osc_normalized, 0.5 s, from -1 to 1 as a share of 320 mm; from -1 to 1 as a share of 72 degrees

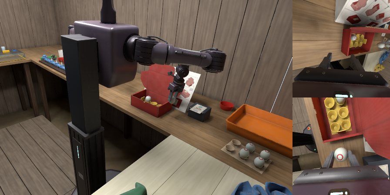R 447 -157 144, -1 20 -98, 99 -12 -3, 43. L 447 271 199, 0 -50 -87, 1 -87 50, 60. Base. Camera -549 -746 698, 70 57 -44, 65 -75 6

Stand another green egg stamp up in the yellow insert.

[-0.063, 0.344, -0.128, 0.000, 0.000, 0.003, 0.30, 0.000, 0.003, -0.001, -0.002, 0.000, 0.000, -0.10, 0.000, 0.000, 0.000]
